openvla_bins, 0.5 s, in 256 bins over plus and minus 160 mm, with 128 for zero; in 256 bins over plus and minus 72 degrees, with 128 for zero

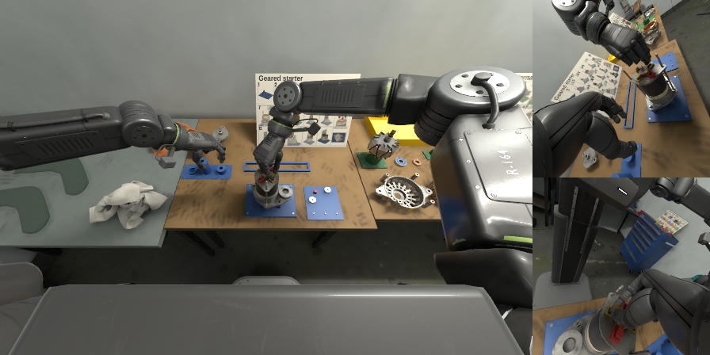R 17 -10 510, 10 64 76, -72 58 -39, 0, tips 12 29 104, 14 46 105, 6 38 53, -9 35 47, -18 35 43. L -158 -44 518, 0 55 83, -82 48 -31, 39, tips 13 -14 104, 20 -65 105, 5 -66 105, -8 -34 56, -18 -33 50. Base. Head 0 56. Camera 623, 0 -56 -83

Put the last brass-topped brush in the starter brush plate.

128 129 128 129 128 130 1 128 128 128 128 128 128 128 128 128 128 128 128 128 128 128 128 128 128 128 128 128 123 128 128 128 128 128 128 128 128 128 128 128 128 128 128 128 128 128 128 128 128
